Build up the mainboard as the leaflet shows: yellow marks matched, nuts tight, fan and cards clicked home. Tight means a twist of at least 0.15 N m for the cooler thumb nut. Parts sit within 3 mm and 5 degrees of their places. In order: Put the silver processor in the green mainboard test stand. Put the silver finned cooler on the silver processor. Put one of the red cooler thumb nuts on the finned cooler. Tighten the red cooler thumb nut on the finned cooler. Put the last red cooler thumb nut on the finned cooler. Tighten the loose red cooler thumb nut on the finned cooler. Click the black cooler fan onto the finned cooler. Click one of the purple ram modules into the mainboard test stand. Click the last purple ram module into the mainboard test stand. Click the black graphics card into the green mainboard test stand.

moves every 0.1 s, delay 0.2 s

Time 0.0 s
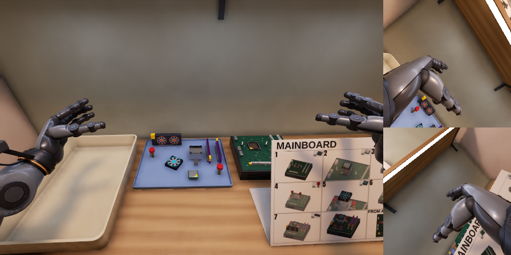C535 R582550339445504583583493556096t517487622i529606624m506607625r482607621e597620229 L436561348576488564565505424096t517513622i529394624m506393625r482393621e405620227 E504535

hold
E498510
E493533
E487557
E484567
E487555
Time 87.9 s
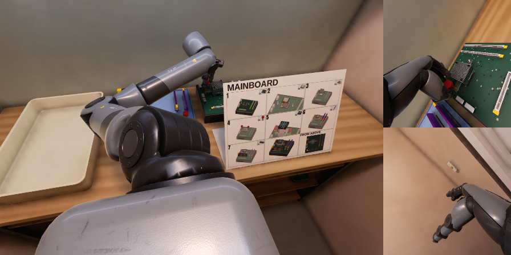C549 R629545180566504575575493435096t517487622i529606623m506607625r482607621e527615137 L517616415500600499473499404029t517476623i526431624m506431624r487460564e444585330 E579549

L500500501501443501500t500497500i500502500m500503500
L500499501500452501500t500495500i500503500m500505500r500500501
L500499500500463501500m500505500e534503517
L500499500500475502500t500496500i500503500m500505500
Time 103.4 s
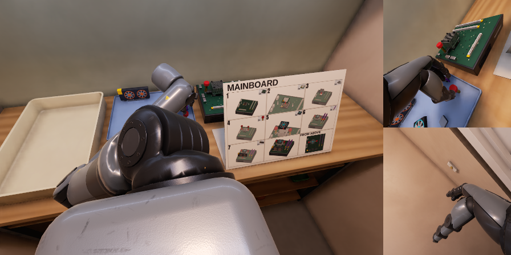C549 R629545179566504575575493435096t517487622i529606623m506607625r482607621e527615137 L495625384500600500464500407036t517479623i526427625m506427624r487460566e438602289 E579549

L498507500
L497511500
L498513500
L499513499501499501500t500495500i500502500m500502500
L500511500t500499500i500501500
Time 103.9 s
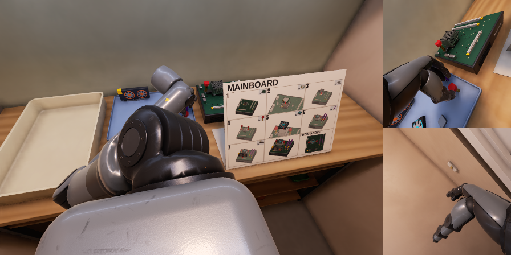C549 R629545179566504575575493435096t517487622i529606623m506607625r482607621e527615137 L494629384500600500464500407036t517479623i526427625m506427624r487460566e438603287 E579549

L500508500500500500500t500495499i500503499m500502499
L500505500t500498500i500503500m500502500
L500502500t500496500i500504500m500504500
hold
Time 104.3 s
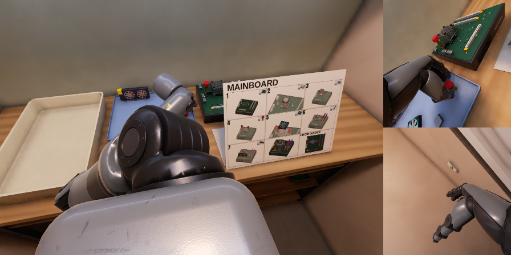C549 R629546179566504575575493435096t517487622i529606623m506607625r482607621e526615137 L494633384500600501465500406031t517477623i526429624m506429624r487460566e439604286 E579549

Lt500497500i500504500m500504500
Lt500497500i500504500m500504500
Lt500497500i500504500m500504500
Lt500497500i500505500m500504500
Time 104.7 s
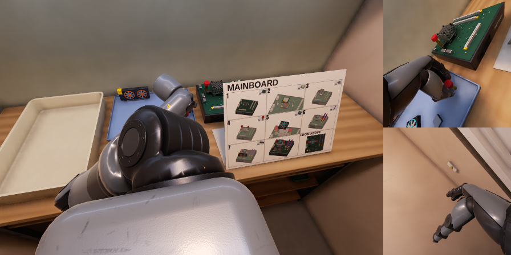C549 R629545179566504575575493435096t517487622i529606623m506607625r482607621e527615137 L494633384500600501465500406023t517473623i525433624m506433624r487460566e439604286 E579549

Lt500502500i500499500m500505500
Lt500497499i500501499m500501499
Lt501490498i500503499m500502499r500500498
L500499500t501488497i500505499r500500497
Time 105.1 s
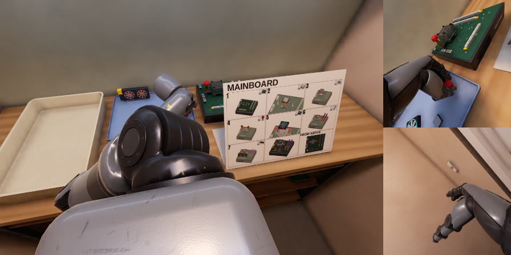C549 R629545179566504575575493435096t517487622i529606623m506607625r482607621e527615137 L494633384500600501465500406019t517473624i525436625m506437625r487460566e439604286 E579549

L500493500t500492498i500504499
L500484500t500492498i500505499m500504498r500500497
L502475501500499500500r500500497
L503467503500497500500t501491498i500506499m500505498
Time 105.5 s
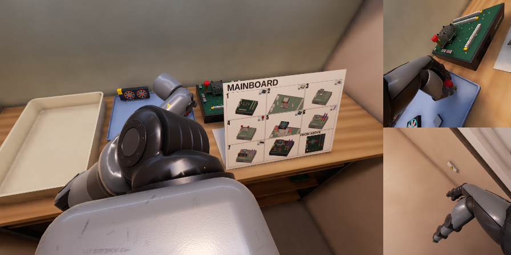C549 R629545179566504575575493435096t517487622i529606624m506607625r482607621e527615137 L494632384500600501465500406017t517470623i525436625m506436625r487460564e439604286 E579549

L507460506500493500500r500500497
L512455511500489500500
L520455517500483500500t501489497r500499497
L527458523500477500500t501487497i499507498m500505498e522492564
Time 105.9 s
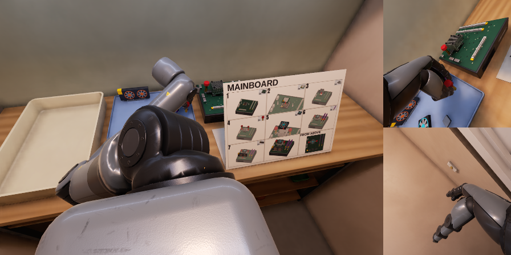C549 R629545179566504575575493435096t517487622i529606623m506607625r482607621e527615137 L496618386500600501470501405017t517470623i525437625m506437624r487460561e438602294 E579549

L532467528499473500500t502486496m500506498r500499498e531489568
L536477529500471500500i499508497m500507498r500499499e539487564
L538485529500470500500r500499499e545486556
L540492529500470500500r500499499e548484548
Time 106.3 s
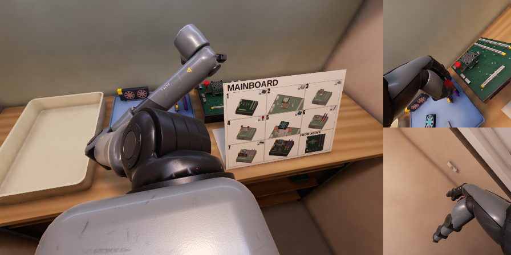C549 R629545179566504575575493435096t517487622i529606623m506607625r482607621e527615137 L508599397500600500508500400016t517470623i525437625m506437624r487458557e452598326 E579549

L542500528501471500500e538468545
L542507528501471500500e527448543
L539514526500473500500e530450535
L535519523500476500500e538465524
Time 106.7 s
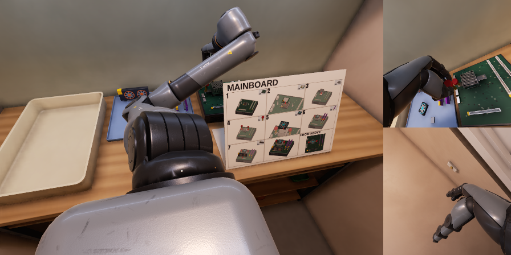C549 R629545179566504575575493435096t517487622i529606623m506607625r482607621e526615137 L524597408500600500546500411016t517470623i525437624m506437624r486457556e466590342 E579549

L528523517501481499500e533477515
L520524512501487499500e522482509
L511522506500494499500e511488505
L505517502500498499500e503492502
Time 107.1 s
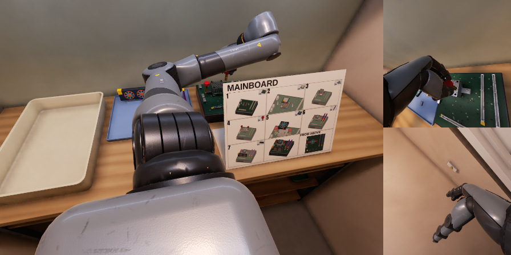C549 R629546179566504575575493435096t517487622i529606623m506607625r482607621e526615137 L538604418499600500575501434016t517470623i525437624m506437624r486457556e481573354 E579549

L502510500e500495501
L501504499
hold
hold
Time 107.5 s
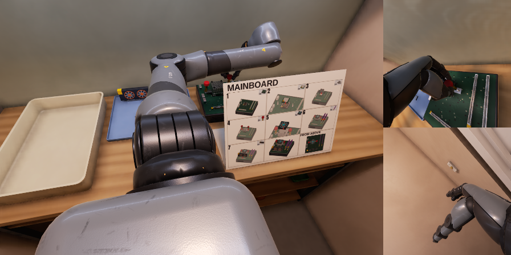C549 R629545179566504575575493435096t517487622i529606623m506607625r482607621e527615137 L541611420499600501579501439016t517470623i525437624m506437624r486457556e484568356 E579549

L501500499500500499500
L501501498e498494501
L501502498500500499500e497492501
L500503499e498493501
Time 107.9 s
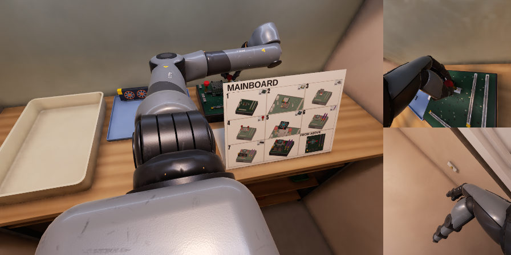C549 R629546179566504575575493435096t517487622i529606623m506607625r482607621e527615137 L542611420500600501579500439016t517470623i525437624m506437624r486457556e484567356 E579549

L500503500e499493501
L500503500e500495501
Le501498501
hold
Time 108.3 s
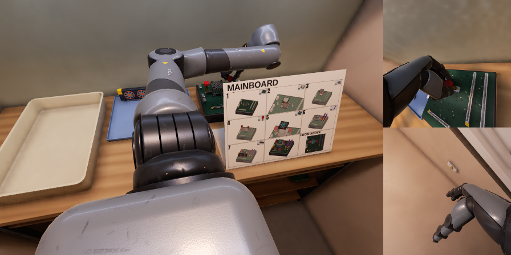C549 R629546179566504575575493435096t517487622i529606623m506607625r482607621e527615137 L542613419501600501579500439016t517470623i525437624m506437624r486457556e483565356 E579549

hold
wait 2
L499500500
hold
hold
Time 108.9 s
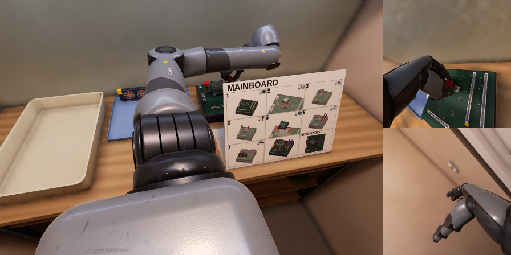C549 R629546179566504575575493435096t517487622i529606624m506607625r482607621e526615137 L542613419501600501579500439016t517470623i525437624m506437624r486457556e483565356 E579549

L500499500
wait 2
L500500500
L499501500
hold
L500502500
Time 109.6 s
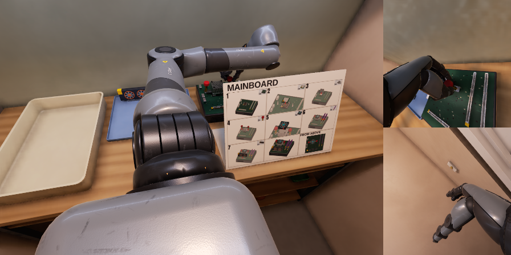C549 R629546179566504575575493435096t517487622i529606623m506607625r482607621e526615137 L542613419501600501579500439016t517470623i525437624m506437624r486457556e483565356 E579549

L501502500
L500502500
L500504500
L500504500
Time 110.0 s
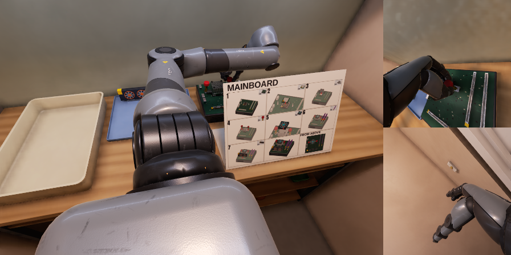C549 R629546179566504575575493435096t517487622i529606623m506607625r482607621e526615137 L542614419501600501579500439016t517470623i525437624m506437624r486457556e483565356 E579549

hold
hold
L500500500e500495501
L500497500e499491501
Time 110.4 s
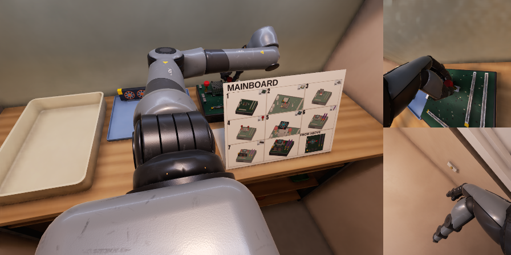C549 R629546179566504575575493435096t517487622i529606623m506607625r482607621e527615137 L542614420501600501579500439016t517470623i525437624m506437624r486457556e483565357 E579549

L499496501e500488502
Le499490501
L500500500
L500503500
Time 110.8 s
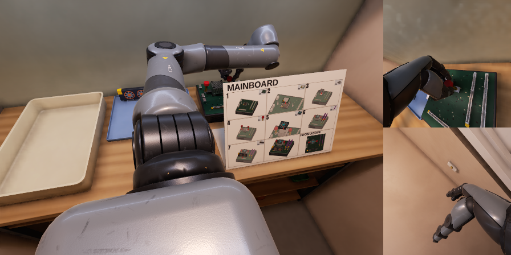C549 R629545179566504575575493435096t517487622i529606623m506607625r482607621e526615137 L541613420501600501579500439016t517470623i525437624m506437624r486457556e483562356 E579549

L500503500
L500503500
L500503500
L500502500
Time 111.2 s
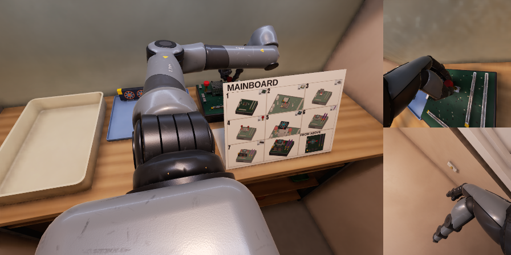C549 R629545179566504575575493435096t517487622i529606623m506607625r482607621e527615137 L541614420501600501579500439016t517470623i525437624m506437624r486457556e483561357 E579549

hold
hold
L500502500499505500500t501484496i499508498m500507497
L500504501499511500500t501483495i499509498m500508497
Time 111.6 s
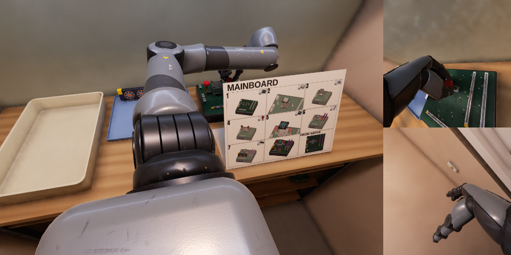C549 R629545179566504575575493435096t517487622i529606623m506607625r482607621e527615137 L542615420501600501579500439016t517470623i525437624m506437624r486457556e483562357 E579549

L500502500500521500500
L500500500500531500500t501482494
L500501500500544500500
L500501500500553500500
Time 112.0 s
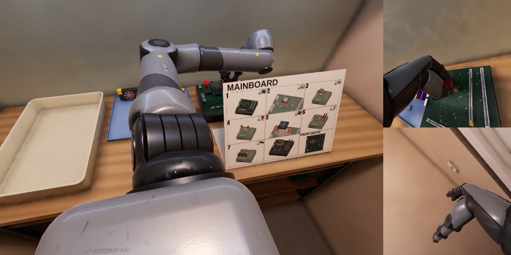C549 R629546179566504575575493435096t517487622i529606623m506607625r482607621e526615137 L542616420501600500563499422016t517470624i525437625m506438624r486457556e478560356 E579549

L500500500500557499500e456508482
L500500500500557499500
L499500500501553499500
L499500500500549499500e484494492
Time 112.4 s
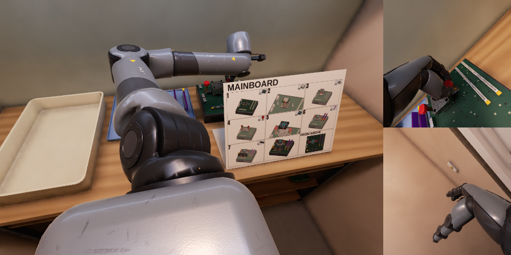C549 R629545179566504575575493435096t517487622i529606623m506607625r482607621e527615137 L542616419500600499477499403016t517470623i525438625m506438624r486457556e458562348 E579549

L500500500500546500500
L500500500500543500500
L499500501500541500500
L499501501499543500500
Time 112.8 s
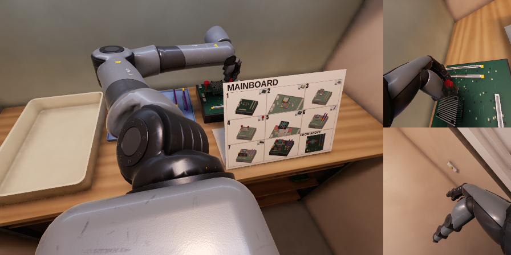C549 R629545179566504575575493435096t517487622i529606623m506607625r482607621e527615137 L542616419499600500420500440016t517470623i525438625m506438624r486457556e454560347 E579549

L500501501499545499500
L500501501499545499500
R500500502 L500501501499541500500
R500500501 L501500500499535500500t501488497i500506498m500505498
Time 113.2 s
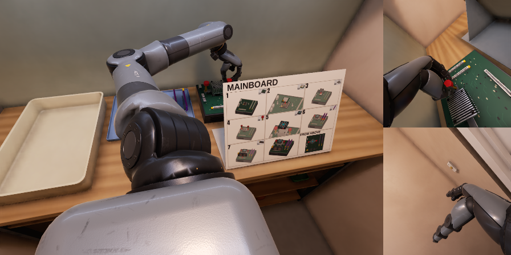C549 R629545179566504575575493435096t517487622i529606623m506607625r482607621e527615137 L541616420500600501400500493016t517470623i525437625m506438624r486457556e461563350 E579549

L501500500500524500500t500497500i500502500m500501500
L501500500500512500500t500501500i500499500m500499500
L500500500499500501500t499501500i500499500m500498500e503496501
L500501500499489501500t499502500i500498500m500498500e489496498
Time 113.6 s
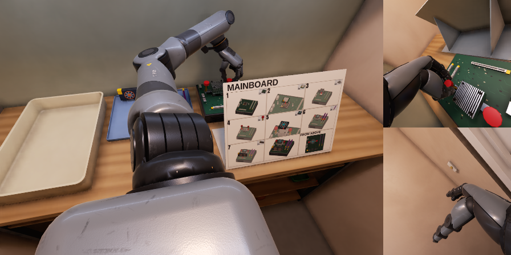C549 R629545179566504575575493435096t517487622i529606624m506607625r482607621e526615137 L541616419501600501407500537017t518471624i525437625m506438625r486457556e475565355 E579549

L500501500500478501500t499502500i500498500m500497500
L500500499500468500500t500505500i501494500m500494500r500501503
L500499499500460499500r500502506
L500499499500456500500t500502500i500497500r500503507e465484487
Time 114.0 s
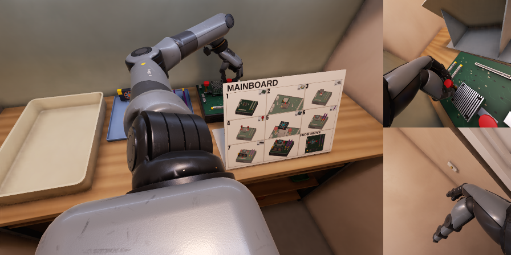C549 R629546179566504575575493435096t517487622i529606623m506607625r482607621e526615137 L541616419499600500400499508025t517474624i525433625m506433625r486458557e467564352 E579549

L500500499500457500500r500501506e473484489
R501500500 L502500499500458499500r500500504e481506489
L502500500500458499500r500500503e489521491
L501500501500456500500e497518495
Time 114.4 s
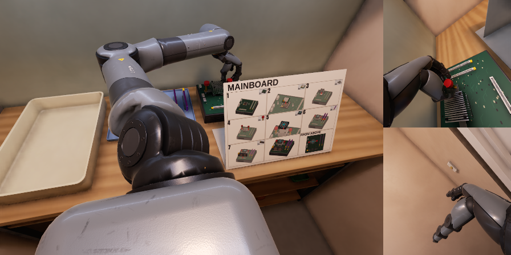C549 R629545179566504575575493435096t517487622i529606623m506607625r482607621e527615137 L541616419499600500412499453030t517477624i526430625m506430625r487460564e457559348 E579549

L501500500501454500500
L502500500501450500500
L501501501500445501500e526499514
L501500501500443501500
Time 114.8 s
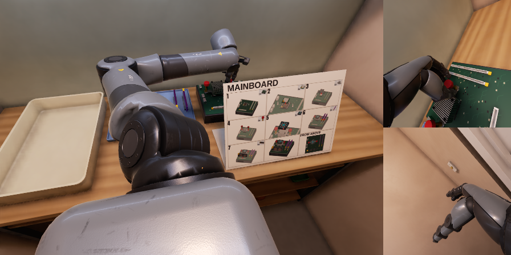C549 R629546180566504575575493435096t517487622i529606623m506607625r482607621e527615137 L542616419501600499470499405030t517477624i526430625m506430625r487460566e457566347 E579549

L500500502500442501500
L499499502500445501500t500494500i499507500m500505500e546495516
L499498501500455502500
L499497500500467502500t500494500i499507500m500505500
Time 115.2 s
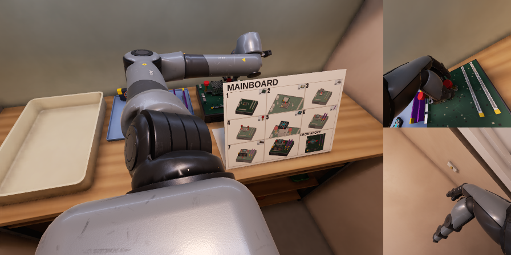C549 R629545179566504575575493435096t517487622i529606623m506607625r482607621e527615137 L542616420502600499544499410030t517476624i526430625m506430625r487460566e468565353 E579549

L499498500500478501500t500495500i499507500m500505500
Lt500500499i500502499m500505500
L499499500499502500500t501495498i500504498m500501499
L499500499500513500500t502487497i499506498m500504498r500499498
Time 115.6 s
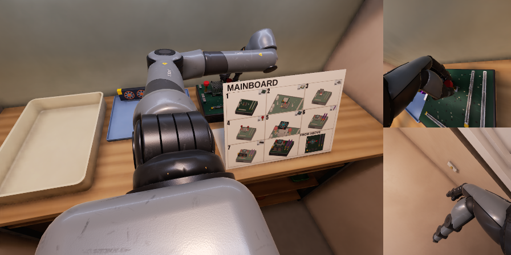C549 R629546179566504575575493435096t517487622i529606623m506607625r482607621e526615137 L542616420501600500578499437018t516472624i525437626m506436625r487460566e482566356 E579549

L500499499500525500500t502480495i499509498m500506497r500500497
L500499499500537500500t502479494i499510497m500507497r500500497
L500500500500548500500t501480494i499512496m500508497r500500497
L500500500500556500500t501481494r500500497e454501483
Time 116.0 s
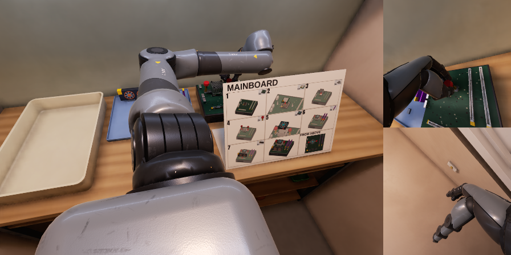C549 R629546180566504575575493435096t517487622i529606623m506607625r482607621e526615137 L542616420501600499558499419016t517470624i525437625m506437624r487460564e477565355 E579549

L499500499500558500500r500500497
L499500500501556499500r500500497e467502484
L499500500501552499500
L499499500501548499500r500499497e487492494
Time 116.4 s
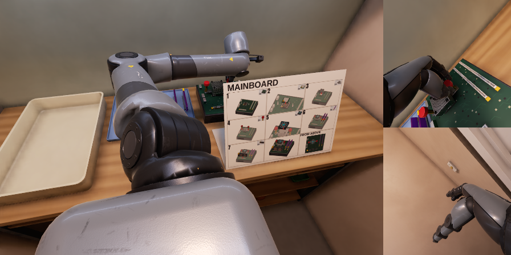C549 R629545180566504575575493435096t517487622i529606623m506607625r482607621e527615137 L542616419500600499480499402016t517470624i525438625m506437624r487460560e460565349 E579549

L499500501500545500500
L499500501500544500500
L498500501500544500500r500499499
L499500501500545499500
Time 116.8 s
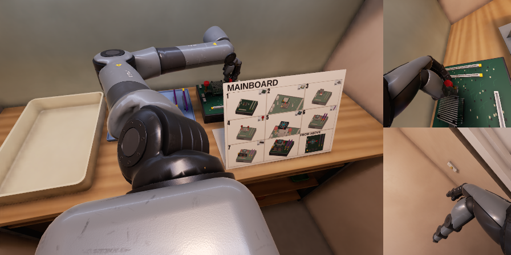C549 R629546180566504575575493435096t517487622i529606623m506607625r482607621e527615137 L542616419499600500421499439016t517470624i525438625m506437624r487459557e454562346 E579549

L499500501500546499500
L500500501499544499500
L500500501499539500500t502483495i499510497m500507497r500499500
L500499501500529500500t501492498i500505499m500503499
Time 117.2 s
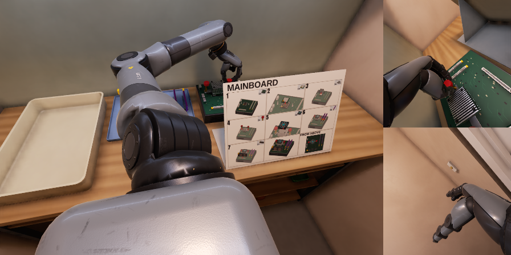C549 R629546180566504575575493435096t517487622i529606623m506607625r482607621e527615137 L541616419500600501400500502016t517470624i525438625m506437624r487458557e463565350 E579549

L500499501500519500500t500501500i500499500m500499500r500501500
L500499501500506500500r500501500
L500500500500495500500t499502500i500499500m500498500
L500500500500483500500t499502500i500498500m500498500e479498495
